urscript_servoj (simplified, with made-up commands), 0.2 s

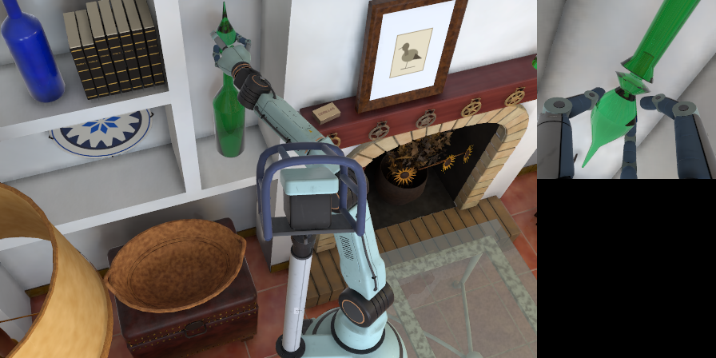R joints -41 17 60 -67 23 -31, 628 401 920, 93 35 -11, -35 93 -1, 50, tips 0 -42 146, 21 19 143, -21 20 143. Torso joints 201. Camera -606 351 2007, 56 -5 -83, -4 -100 3
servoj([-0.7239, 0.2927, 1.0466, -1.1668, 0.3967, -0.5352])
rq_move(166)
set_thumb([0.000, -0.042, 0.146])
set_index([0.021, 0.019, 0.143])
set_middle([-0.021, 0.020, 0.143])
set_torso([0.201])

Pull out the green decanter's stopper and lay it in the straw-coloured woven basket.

servoj([-0.7308, 0.3185, 0.9271, -0.9925, 0.4467, -0.7293])
rq_move(192)
set_thumb([0.000, -0.013, 0.137])
set_index([0.013, 0.000, 0.138])
set_middle([-0.012, -0.001, 0.137])
